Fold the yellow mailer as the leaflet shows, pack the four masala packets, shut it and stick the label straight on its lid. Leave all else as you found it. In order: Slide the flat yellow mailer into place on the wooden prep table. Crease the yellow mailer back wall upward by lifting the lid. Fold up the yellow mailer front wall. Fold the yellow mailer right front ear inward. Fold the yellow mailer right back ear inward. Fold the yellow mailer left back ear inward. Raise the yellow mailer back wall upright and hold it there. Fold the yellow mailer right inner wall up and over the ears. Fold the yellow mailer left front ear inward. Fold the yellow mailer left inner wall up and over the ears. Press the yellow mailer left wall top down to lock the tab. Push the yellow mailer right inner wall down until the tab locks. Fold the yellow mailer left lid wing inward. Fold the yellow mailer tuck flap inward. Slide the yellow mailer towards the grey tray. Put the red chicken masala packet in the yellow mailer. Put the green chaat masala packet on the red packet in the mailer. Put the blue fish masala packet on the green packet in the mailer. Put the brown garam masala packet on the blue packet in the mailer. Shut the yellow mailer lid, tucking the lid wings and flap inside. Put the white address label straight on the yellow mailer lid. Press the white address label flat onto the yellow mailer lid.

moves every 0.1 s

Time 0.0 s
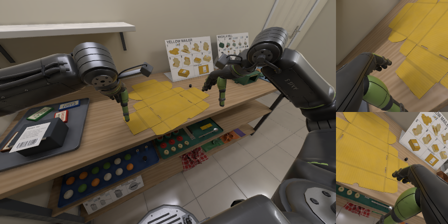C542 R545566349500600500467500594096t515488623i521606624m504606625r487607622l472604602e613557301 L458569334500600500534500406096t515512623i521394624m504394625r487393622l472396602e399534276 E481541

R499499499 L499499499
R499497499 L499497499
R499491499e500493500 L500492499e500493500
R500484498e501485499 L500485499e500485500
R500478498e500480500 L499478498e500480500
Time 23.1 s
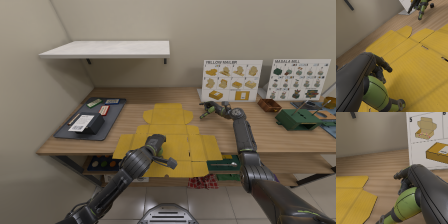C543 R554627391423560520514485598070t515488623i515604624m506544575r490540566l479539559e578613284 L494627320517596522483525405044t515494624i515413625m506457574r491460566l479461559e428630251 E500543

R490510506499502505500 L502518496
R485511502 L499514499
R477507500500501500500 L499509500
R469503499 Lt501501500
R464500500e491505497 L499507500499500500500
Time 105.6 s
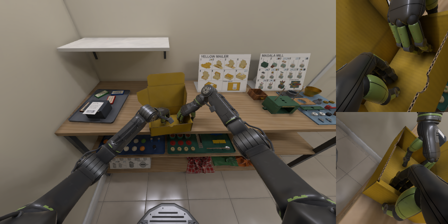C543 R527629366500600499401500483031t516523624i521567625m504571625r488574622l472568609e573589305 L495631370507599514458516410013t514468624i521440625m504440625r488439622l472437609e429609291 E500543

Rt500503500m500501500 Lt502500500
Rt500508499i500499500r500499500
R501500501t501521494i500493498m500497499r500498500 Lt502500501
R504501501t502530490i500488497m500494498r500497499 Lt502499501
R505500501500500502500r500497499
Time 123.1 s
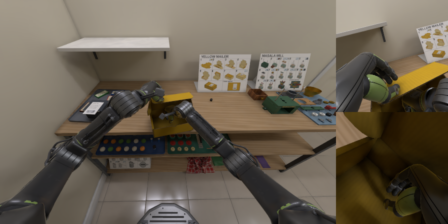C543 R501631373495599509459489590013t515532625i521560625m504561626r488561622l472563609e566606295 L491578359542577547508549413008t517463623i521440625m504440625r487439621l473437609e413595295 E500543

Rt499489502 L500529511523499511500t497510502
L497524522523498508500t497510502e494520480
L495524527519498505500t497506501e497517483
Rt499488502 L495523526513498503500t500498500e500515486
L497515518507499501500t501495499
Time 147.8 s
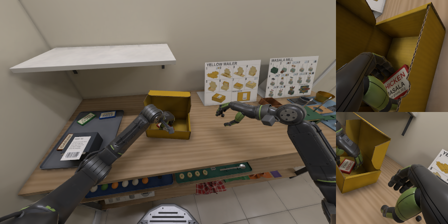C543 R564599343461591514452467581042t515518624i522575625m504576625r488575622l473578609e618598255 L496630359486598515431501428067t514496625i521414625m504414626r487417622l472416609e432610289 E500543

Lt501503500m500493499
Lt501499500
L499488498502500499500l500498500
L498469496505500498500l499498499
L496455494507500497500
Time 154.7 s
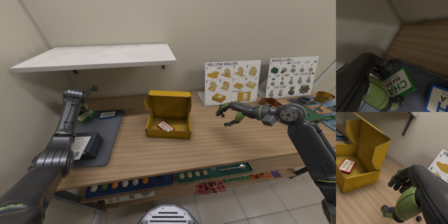C543 R564599343461591514452467581042t515518624i522575625m504576625r488575622l473578609e618598255 L371621376497600507586506449051t515489625i521423625m504422625r488423622l472426609e405596289 E500543

L541482483504517502500
L551487481503521502500
L554490480502523502500e495519476
L554490479502523502500
L555490479503523502500
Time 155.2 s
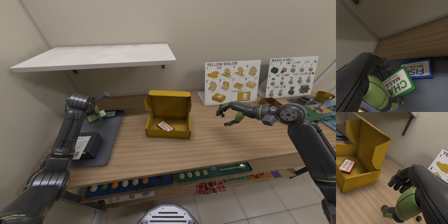C543 R564598343461591514452467581042t515518624i522575625m504576625r488575622l473578609e618598255 L399614367496599514559514420051t515489625i521423625m504422625r488423622l472426609e403607276 E500543

L555490479503523502500
L556490479502524502500
L556489480502524502500
L556489480503524502500
L555489480503523502500
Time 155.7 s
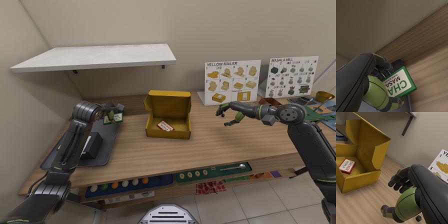C543 R564598343461591514452467581042t515518624i522575625m504576625r488575622l473578609e618598256 L429609357499598521519520404051t515489625i521423625m504422625r488423622l472426609e404612270 E500543

L555490480503523502500
L555490481503524503500
L555491482502525503500
L555492484501526502500
L555494486501528503500
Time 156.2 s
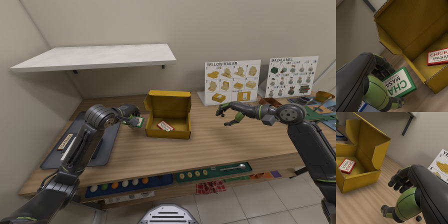C543 R564598344461591514452467581042t515518624i522575625m504576625r488575622l473578609e618598256 L460605348503597524472524407051t515489625i521423625m504422625r488423622l472426609e409613273 E500543

L556496488500529503500
L556498491499528503500
L555499497499527503500
L549502510497519503500
L543507523495511502500
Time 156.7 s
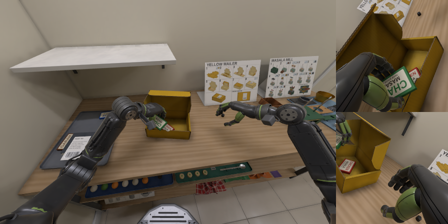C543 R564598344461591514452467581042t515518624i522575625m504576625r488575622l473578609e618598256 L486605347506598519435518427051t515489625i521423625m504422625r488423622l472426609e420609286 E500543

L533516527493505502500
L522525524492502502500
L510533516492500502500
L502537508492499503500
L499533503494499502500t501486498i500508499r499502500
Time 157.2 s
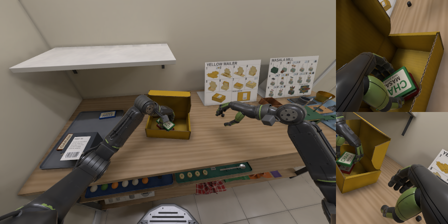C543 R564598343461591514452467581042t515518624i522575625m504576625r488575622l473578609e618598255 L497622357502600502430502428051t515489625i521423625m504422625r488423622l472426609e431607292 E500543

L499523501497499501500
L499512500
hold
hold
hold
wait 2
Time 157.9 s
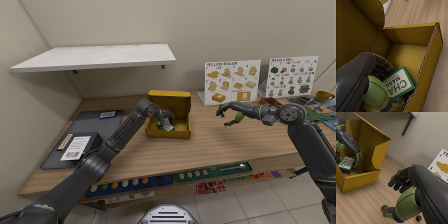C543 R564598343461591514452467581042t515518624i522575625m504576625r488575622l473578609e618598255 L497627357501600500431501428051t515489624i521423625m504422625r487423622l472426609e431609290 E500543

L497498499
hold
hold
hold
Lt500493500i500504500m500501500r500502500
Lt500501500i500501500m500501500r500501500
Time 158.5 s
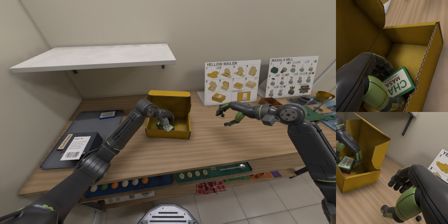C543 R564598343461591514452467581042t515518624i522575625m504576625r488575622l473578609e618598255 L497627357501600500431501428052t515489624i521423626m504422625r487423622l472426609e431609290 E500543

Lt500502500i500498500m500498500r500498500l500498500
Lt500504500i500496500m500495500r500495500l500495500
Lt500508500i500488500m500489500r500487500l500486500
Lt500507500l501487500
Lt500503500
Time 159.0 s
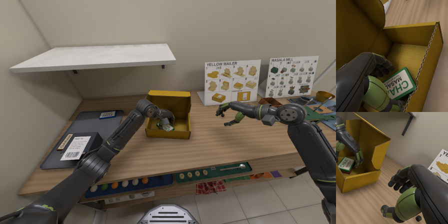C543 R564598343461591514452467581042t515518624i522575625m504576625r488575622l473578609e618598255 L497627357501600500431501428071t515498624i521411626m504412625r487411622l472412609e431609290 E500543

Lt500499500
L499489499502500499500r501500500l500497499
L498470497506500498500
L494458493508500497500
L490459486509500496500
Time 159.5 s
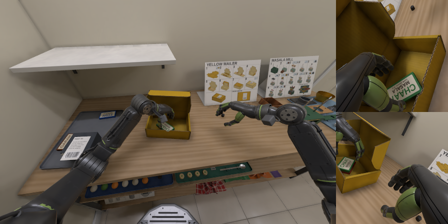C543 R564598343461591514452467581042t515518624i522575625m504576625r488575622l473578609e618598255 L495614355504599509431510428070t515496624i521410626m504411625r488410622l473408608e429607291 E500543

L480468478509499496500
L469479471508497497500
L458489474505491498500
L450495486503483497500
L445498498501476497500
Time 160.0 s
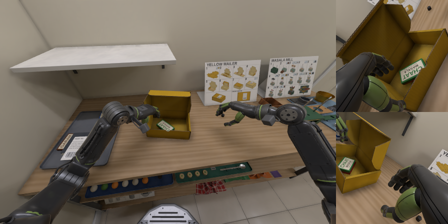C543 R564598343461591514452467581042t515518624i522575625m504576625r488575622l473578609e618598256 L476606346507597522446522419070t515496624i521410626m504411625r488410622l473408608e414611281 E500543

L443501506500473496500
L443502513499474497500
L444503517498477498500
L446504521498481498500
L448506525497485499500
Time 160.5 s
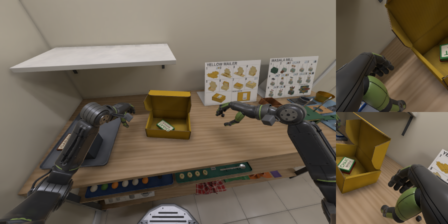C543 R564598344461591514452467581042t515518624i522575625m504576625r488575622l473578609e618598256 L446607354503598522486522403070t515496624i521410626m504411625r488410622l473408608e405611272 E500543

L450506528496488500500
L450506530496489500500
L450506530496490500500
L450506530496490500500
L451505530496490500500
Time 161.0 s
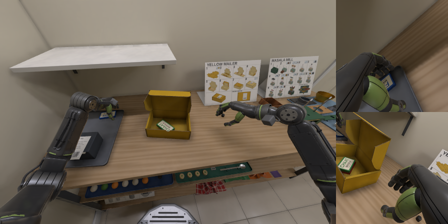C543 R564598343461591514452467581042t515518624i522575625m504576625r488575622l473578609e618598256 L418611370500599513506513401070t515496624i521410626m504411625r488410622l473408608e401605276 E500543

L451506530496490500500
L455510528494491500500
L461517524491492499500
L474516517492494499500
L489508507
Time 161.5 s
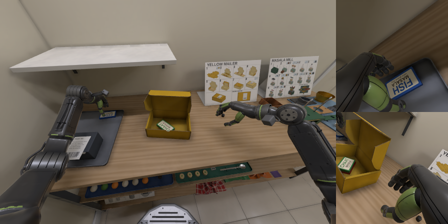C543 R564598343461591514452467581042t515518624i522575625m504576625r488575622l473578609e618598255 L398618382501600500520500402070t515496624i521410626m504411625r488410622l473408608e402596286 E500543

hold
hold
hold
hold
hold
L502500500
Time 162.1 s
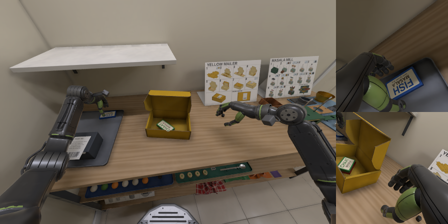C543 R564598343461591514452467581042t515518624i522575625m504576625r488575622l473578609e618598255 L398618382501600501520500402070t515496624i521410626m504411625r488410622l473408608e402596286 E500543

hold
hold
hold
L498511501
L496523502
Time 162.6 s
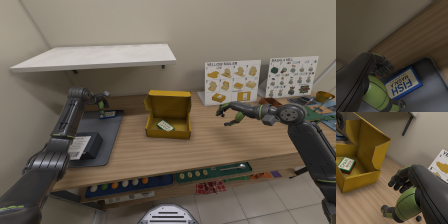C543 R564598343461591514452467581042t515518624i522575625m504576625r488575622l473578609e618598255 L398622383501600501520500402070t515496624i521410626m504411625r488410622l473408608e403596287 E500543

L498524501500499499500
L500517499
L501513493500500500500
L502510488
L501505491
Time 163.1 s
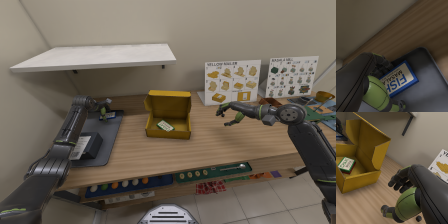C543 R564598343461591514452467581042t515518624i522575625m504576625r488575622l473578609e618598255 L398630380501600501521501402071t515496624i521410626m504410625r488410622l473408608e403601283 E500543

L501501496
hold
hold
Lt500494500i500505500m501506500r500505500l500506501
Lt500488500i500511500m500512500r500511500l500514501
Lt500488500i500511500m500512500r500511500l500513501
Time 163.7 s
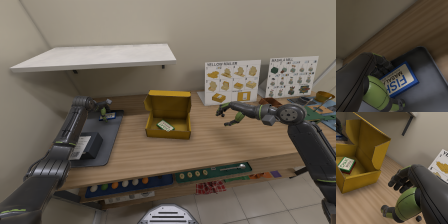C543 R564598343461591514452467581042t515518624i522575625m504576625r488575622l473578609e618598255 L398631380501600501521501402061t515491624i521415626m504415625r488415622l473415609e403601282 E500543

Lt500489500i500511500m500512500r500512500l500511500
Lt500501500i500501500m500501500r500505500l500501500
Lt500495500i500501500m500499500r500501499
Lt500489499i500502500m500499500r500501499
Lt500485498i500504499
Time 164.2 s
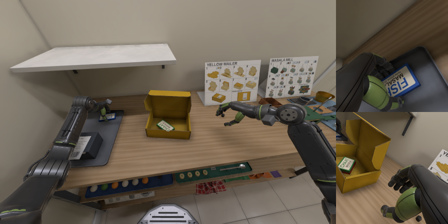C543 R564598343461591514452467581042t515518624i522575625m504576625r488575622l473578609e618598256 L398630380501600501521500402052t516487625i521421626m504420625r488421622l473422610e403601282 E500543

Li500505499m500502499r500501500
Lt500486498i500508499m500505499l500503500
Lt499487498
hold
hold
L500484498503500501500
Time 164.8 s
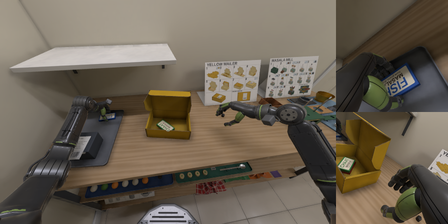C543 R564598343461591514452467581042t515518624i522575625m504576625r488575622l473578609e618598255 L399630380501600501521501402050t515486624i521421625m504421625r487421622l473425610e403601282 E500543

L503469495505501502500
L513466489506505502500
L527473481506510501500
L539479474505514501500
L547482469505517502500
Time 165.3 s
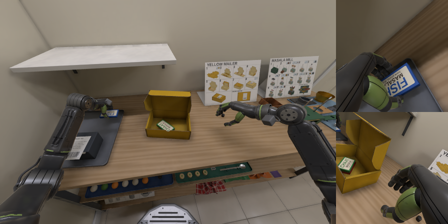C543 R564598343461591514452467581042t515518624i522575625m504576625r488575622l473578609e618598255 L412616371498599512504512401050t515486624i521421625m504421625r487421622l473425610e399603276 E500543

L550485468505518502500
L551486467504518501500
L550486467504518501500
L551486468504519502500
L552486469504519502500
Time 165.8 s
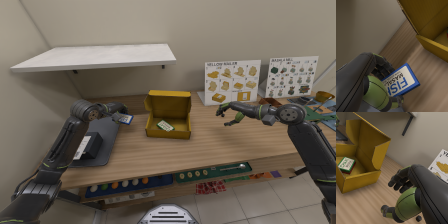C543 R564598343461591514452467581042t515518624i522575625m504576625r488575622l473578609e618598256 L440609355500598521470520407050t515486624i521421625m504421625r487421622l473425610e399608269 E500543

L552487472504518501500
L555490476502518500500
L557493481501518501500
L558495487500518501500
L558497492498517501500
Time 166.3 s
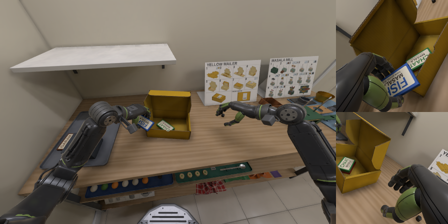C543 R564598344461591514452467581042t515518624i522575625m504576625r488575622l473578609e618598256 L471605345505597522440521422050t515486624i521421625m504421625r487421622l473425610e407610276 E500543

L555500503497513501500
L551503514496510500500
L541509525494506500500
L531517530492502501500
L518527525491500503500
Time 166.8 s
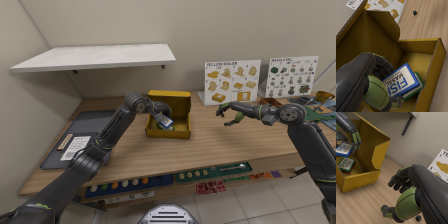C543 R564598343461591514452467581042t515518624i522575625m504576625r488575622l473578609e618598255 L494611356505599510431510429050t515486624i521421625m504421625r487421622l473425610e425606291 E500543

L508534515490500504500
L501532507493499503500
L499524503497499501500
L498513500
L499504499500500500500
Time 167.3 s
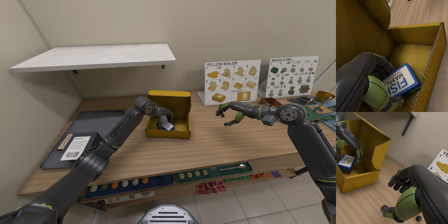C543 R564598343461591514452467581042t515518624i522575625m504576625r488575622l473578609e618598255 L495624358501600501431501428050t515486624i521421625m504421625r487421622l473425610e430607292 E500543

hold
hold
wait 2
L498498499
hold
L498498499
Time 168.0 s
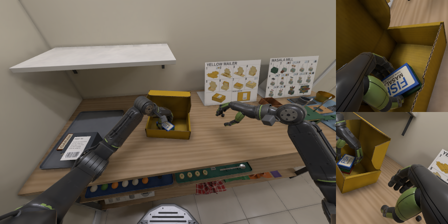C543 R564598343461591514452467581042t515518624i522575625m504576625r488575622l473578609e618598255 L495624358501600501431501428050t515486624i521421625m504421625r487421622l473425610e430607292 E500543

hold
hold
Lt499490499i499506500m500503500
Lt500497500i500502500m500501500r500501500
Lt500501500i500499500m500499500r500499500l500499500
Lt500503500i500497500m500497500r500496500l500496500
